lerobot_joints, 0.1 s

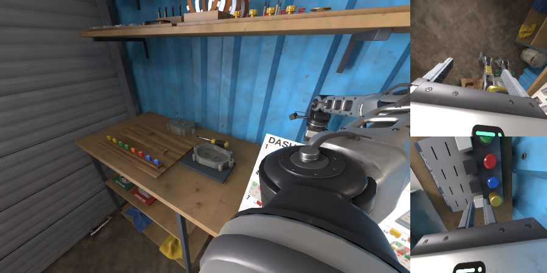R joints 75 124 -102 62 -71 73 -65, 1 -741 113, 0 0 -100, -2 -100 0, 20. L joints -9 127 29 113 130 -90 35, 339 301 354, 0 0 -100, 0 -100 0, 110. Torso joints 463. Base. Head -58 32. Camera 87 -76 508, 45 -72 -53, -85 -53 0
{"right_j1.pos": 75.2, "right_j2.pos": 123.8, "right_j3.pos": -102.3, "right_j4.pos": 62.0, "right_j5.pos": -70.5, "right_j6.pos": 72.6, "right_j7.pos": -64.7, "right_grip.pos": 18, "left_j1.pos": -8.6, "left_j2.pos": 127.1, "left_j3.pos": 28.9, "left_j4.pos": 112.5, "left_j5.pos": 130.3, "left_j6.pos": -90.2, "left_j7.pos": 35.1, "left_grip.pos": 100, "t1.pos": 462.8, "forward.pos": 0.0, "left.pos": 0.0, "turn_left.pos": 0.0, "pan.pos": -58.0, "tilt.pos": 32.0}

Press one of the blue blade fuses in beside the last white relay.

{"right_j1.pos": 72.4, "right_j2.pos": 120.9, "right_j3.pos": -96.1, "right_j4.pos": 65.2, "right_j5.pos": -72.5, "right_j6.pos": 75.0, "right_j7.pos": -57.6, "right_grip.pos": 19, "left_j1.pos": -8.5, "left_j2.pos": 127.1, "left_j3.pos": 28.9, "left_j4.pos": 112.6, "left_j5.pos": 130.4, "left_j6.pos": -90.2, "left_j7.pos": 35.1, "left_grip.pos": 100, "t1.pos": 462.7, "forward.pos": 0.2, "left.pos": 0.0, "turn_left.pos": 0.0, "pan.pos": -57.9, "tilt.pos": 32.0}
